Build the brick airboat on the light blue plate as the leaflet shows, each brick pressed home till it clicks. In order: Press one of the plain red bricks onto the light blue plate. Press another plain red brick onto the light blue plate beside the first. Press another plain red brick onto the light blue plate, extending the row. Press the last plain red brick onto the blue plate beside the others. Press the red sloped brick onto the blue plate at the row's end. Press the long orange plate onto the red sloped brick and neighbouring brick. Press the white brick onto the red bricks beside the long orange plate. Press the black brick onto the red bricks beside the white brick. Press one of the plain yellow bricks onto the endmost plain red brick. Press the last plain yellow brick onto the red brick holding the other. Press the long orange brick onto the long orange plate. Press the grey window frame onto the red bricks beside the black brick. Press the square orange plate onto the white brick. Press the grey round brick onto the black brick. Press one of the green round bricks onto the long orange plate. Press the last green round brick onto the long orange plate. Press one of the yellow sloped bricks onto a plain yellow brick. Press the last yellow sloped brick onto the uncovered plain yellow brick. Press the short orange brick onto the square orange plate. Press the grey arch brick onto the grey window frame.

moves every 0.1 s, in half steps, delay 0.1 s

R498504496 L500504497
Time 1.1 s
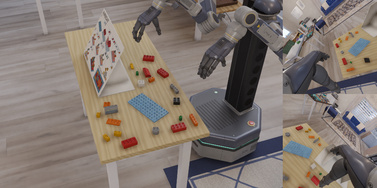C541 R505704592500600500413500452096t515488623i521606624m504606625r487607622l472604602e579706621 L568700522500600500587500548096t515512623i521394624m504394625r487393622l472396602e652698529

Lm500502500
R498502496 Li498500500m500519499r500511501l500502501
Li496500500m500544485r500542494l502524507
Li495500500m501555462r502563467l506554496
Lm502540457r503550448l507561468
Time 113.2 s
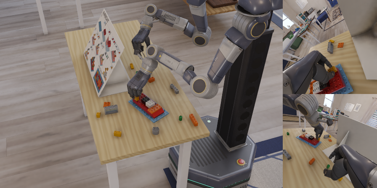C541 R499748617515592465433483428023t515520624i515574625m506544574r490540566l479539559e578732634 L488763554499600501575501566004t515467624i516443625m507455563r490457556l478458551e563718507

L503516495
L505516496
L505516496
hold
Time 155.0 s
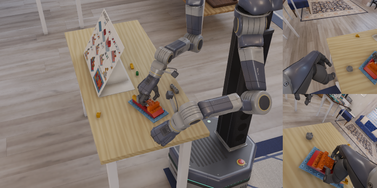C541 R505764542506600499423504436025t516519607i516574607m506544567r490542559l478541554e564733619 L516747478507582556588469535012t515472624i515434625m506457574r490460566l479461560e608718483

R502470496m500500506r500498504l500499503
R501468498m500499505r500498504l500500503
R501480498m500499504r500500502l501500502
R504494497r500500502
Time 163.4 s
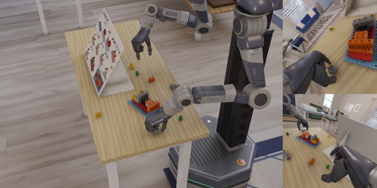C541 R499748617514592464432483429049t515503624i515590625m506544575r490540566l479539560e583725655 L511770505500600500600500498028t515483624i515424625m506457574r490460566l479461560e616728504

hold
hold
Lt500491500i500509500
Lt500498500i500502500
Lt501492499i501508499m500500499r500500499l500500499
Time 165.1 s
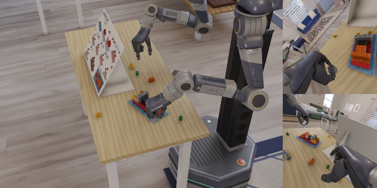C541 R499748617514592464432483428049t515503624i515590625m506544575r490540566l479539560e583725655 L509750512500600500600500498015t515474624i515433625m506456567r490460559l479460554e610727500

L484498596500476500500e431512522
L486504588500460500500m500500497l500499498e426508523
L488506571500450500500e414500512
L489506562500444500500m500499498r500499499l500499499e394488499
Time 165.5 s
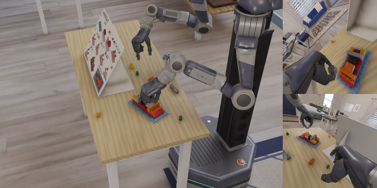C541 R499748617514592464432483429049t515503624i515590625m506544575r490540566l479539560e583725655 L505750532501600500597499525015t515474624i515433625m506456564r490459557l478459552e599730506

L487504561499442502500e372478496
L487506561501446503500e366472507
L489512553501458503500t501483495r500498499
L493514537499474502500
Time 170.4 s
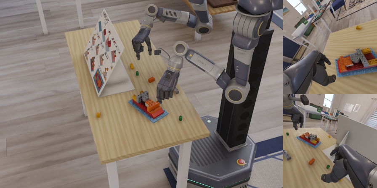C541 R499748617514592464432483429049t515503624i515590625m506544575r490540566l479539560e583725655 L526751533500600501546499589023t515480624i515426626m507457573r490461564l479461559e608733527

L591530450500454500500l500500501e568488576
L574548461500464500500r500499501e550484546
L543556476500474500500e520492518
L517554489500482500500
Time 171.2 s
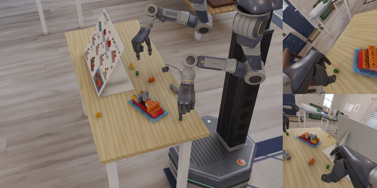C541 R499748617514592464432483429049t515503624i515590625m506544575r490540566l479539560e583725655 L541762524500600500515500599024t515480624i515426626m507457574r490460565l478461560e624728546

L504520497t500496500i500505500
L504536497t501496499i501506499
L503538499t501487498i502514497m500500497r500500498l500500498
L503534499t500498500i500503500m499500500r500500501l501500500
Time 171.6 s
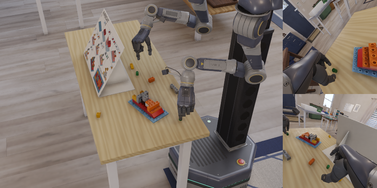C541 R499748617514592464432483429049t515503624i515590625m506544575r490540566l479539560e583725655 L541768524500600500515500599014t515475624i516434625m507457574r490460565l478461559e625728546

L504522497t501493499i501507499m500500499r500500499l501500499
Lt500504501i499495501m500500502r500500501l500500501
hold
Ll500500501
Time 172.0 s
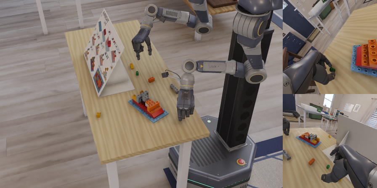C541 R499748617514592464432483429049t515503624i515590625m506544575r490540566l479539560e583725655 L541770524500600500515500599013t515473624i516434625m506457574r491460565l479461559e625728546

Lt500497500i500503500
Lt500495500i500504500
hold
Lt500496500i500504500
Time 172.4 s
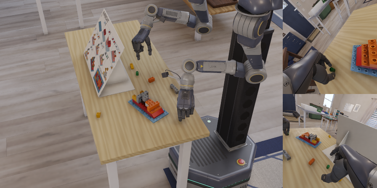C541 R499748617514592464432483429049t515503624i515590625m506544575r490540566l479539560e583725655 L541770524500600500515500599009t515470624i516436625m506457575r491460566l479461560e625728547

Lt500497500
Lt499497500i500504500
Lt499497500i500504500
Lt500501500i499500500
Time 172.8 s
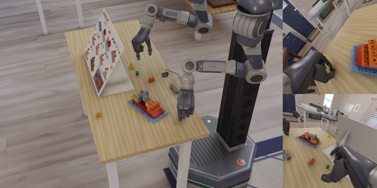C541 R499748617514592464432483429049t515503624i515590625m506544575r490540566l479539560e583725655 L541770524500600500515500599005t515468624i515439626m506457575r491460566l479461560e625728547

Lt501494498i501506498m500500499l500500499
Lt501487495i502513495m500500497r500500497l500500497
L504500497t502482494i503517494l501500497
L504482497i503516494m500500497r500500497
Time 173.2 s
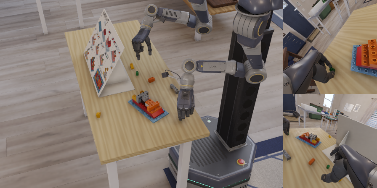C541 R499748617514592464432483429049t515503624i515590625m506544575r490540566l479539560e583725655 L541770524500600500515500599002t515466623i516441625m506457572r491460563l479461557e625728547

L504458497500502500500m500500497r499500497l501499498
L501430498502518501500m500500497l500500498
L493416501502534501500m500500497r500500497l500500498
L463436505502546501500m500500497r500499497l500500498
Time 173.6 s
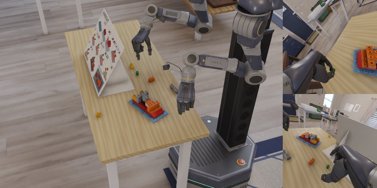C541 R499748617514592464432483429049t515503624i515590625m506544575r490540566l479539560e583725655 L540755525500600500528500596002t515466624i516441625m507456569r490460560l479461555e625728544

L432464511503554499500
L416486511503558499500m500500497r500499498l500499498
L412502511501558498500
L411510513502554501500m500500497r500499498l500499498
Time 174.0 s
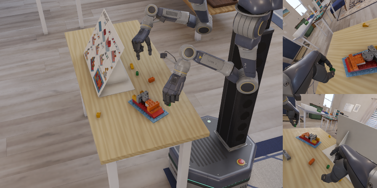C541 R499748617514592464432483429049t515503624i515590625m506544575r490540566l479539560e583725655 L522749528501600500564500576002t515466624i516441625m507456565r490459558l479460552e611733530

L419514510502548501500
L444526506502534501500
L471536502502522501500m500499499r499499499l500499499
L493528501
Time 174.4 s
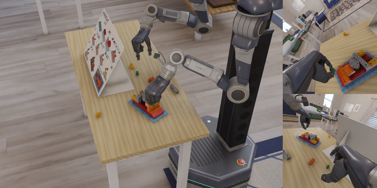C541 R499748617514592464432483429049t515503624i515590625m506544575r490540566l479539560e583725655 L508754530501600500582499557002t515466624i516441625m507456563r490458556l478459551e602733520

L503514499
hold
hold
hold
hold
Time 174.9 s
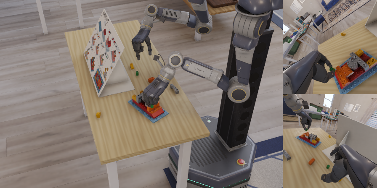C541 R499748617514592464432483429049t515503624i515590625m506544575r490540566l479539560e583725655 L507755530500600500583500556003t515466624i516441625m507455563r490458556l478458551e602733521

L507508495498502504500
L508512493495502504500
L510518494
L507524495
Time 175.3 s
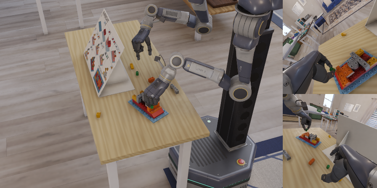C541 R499748617514592464432483429049t515503624i515590625m506544575r490540566l479539560e583725655 L508756530498600498583503555003t515466624i516441625m507455563r490458556l478458551e605733524

L506528497
L506526497
L506520497t503484495r500499500
L505514498
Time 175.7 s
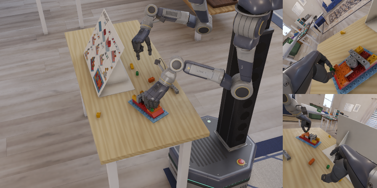C541 R499748617514592464432483429049t515503624i515590625m506544575r490540566l479539560e583725655 L508761530499600498583503555003t516466624i516441625m507455563r490457556l478458551e607733526

hold
L504508500
hold
L506512497
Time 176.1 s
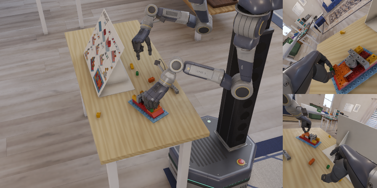C541 R499748617514592464432483429049t515503624i515590625m506544575r490540566l479539560e583725655 L507761530498600497583503556003t516466624i516441625m507455563r490457556l478458551e607733526

L506514497
L508518498
L508520498
L506518497t503483494i502517493
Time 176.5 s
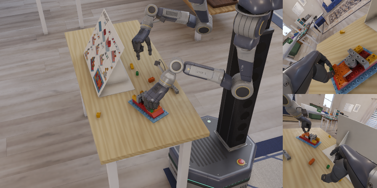C541 R499748617514592464432483429049t515503624i515590625m506544575r490540566l479539560e583725655 L507762530498600498583503555003t516466624i516441625m507455563r490457556l478458551e607733527

L506516497
hold
hold
R492522486512506502500t500504500i500495500 L507512495t502487496i502512496
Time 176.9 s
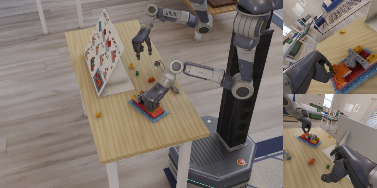C541 R499748617514592464432483429049t515503624i515590625m506544575r490540566l479539560e583725655 L507763531498600497583503555003t516466624i516442624m507455563r490457556l478458551e607733527

R479540477526514507500t500512500i500487500 L507510495t501496499i501504499
R472550471537520511500i500488500 L507508495t500501500i500499500
R472552471543524512500t500511500i500488500 L507506495t500502500i500498500
R476548473538520510500t500509500i500489500 L507504495t500503500i500497500
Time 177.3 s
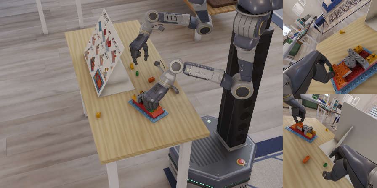C541 R492757613504599487424494436030t515515624i515577625m506544575r490540566l479539560e582726654 L507763530498600498583503555006t516468624i516439625m507455563r490457556l478458551e607733527

R484540480528514506500t500509500i500495500 L506498497
R492526489516508504500t500504500i500498500 L506480497
Rt500505499i501491499m500500499r500500499l500500499 L509460491502502501500t499501500i499498500m500502503r500501502l500501501
Rt500502500i500497500m500500499l501500500 L511450467506510501500t499502500m500501507r500502506l501502505
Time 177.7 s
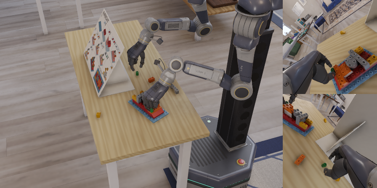C541 R489763611500600500419500441018t515523624i515569625m506543574r490540566l479539560e580727652 L507758530498600498583503555009t516470624i516437625m507456564r490457556l478458551e606733525

Rt501507499i501494499l500500499 L516452438510518499500i499498500m500499506r500501504l501502504
Rt501515497i502488497m500500497r500500497l500500498 L518470417515526497500m500500504r500503504l501501506e485500473
Rt500499500i500502500m500500501r500500501l500500501 L517486402517532498500m500500502r500502504e485498465
Rt499495501i499506501r500500501l500500501 L517494398518534496500m499500502l500500504e478496445
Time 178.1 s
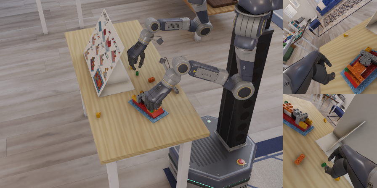C541 R489763611500600499419500441004t516533623i517560624m506543572r490540564l479539558e581727652 L510749514499600508592498540011t515472624i515435625m507457570r490461562l479461557e606733525

L516494399519536494500m499500502e473490421
L517494402519536494500m500500502r500500502e472484405
L517494402519534494500m500500502
L516494408516530495500m500500502r500499501
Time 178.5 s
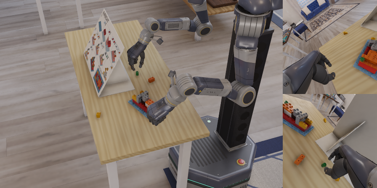C541 R489763611500600499419500441015t515526624i515568625m506543574r490540566l479539560e581727652 L514748493507598521598490514011t515472624i515435625m506457572r490461565l478461559e602730507

L513494418512524495500m500500502r500499501
L510500437507516495500
L508508456505510498500
L505508475
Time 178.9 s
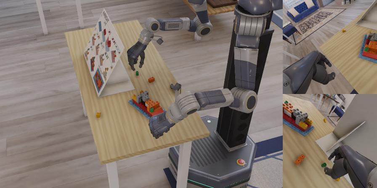C541 R489763611500600499419500441015t515525624i515568625m506543574r490540566l479539560e581727652 L516747479513596526599487500011t515472624i515435625m506457574r490460566l478460559e599725494

L503504490500502500500
hold
hold
L501504498
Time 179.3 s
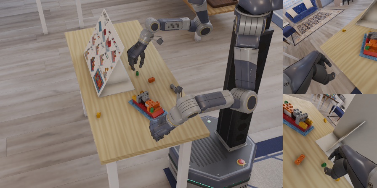C541 R489763611500600499419500441015t515525624i515568625m506543574r490540566l479539560e581727652 L516747478513596526599487499011t515472624i515435625m506457574r490460566l478460559e599725494

hold
R506502497 L501506498
R506500497 L499506497
hold
R505502496
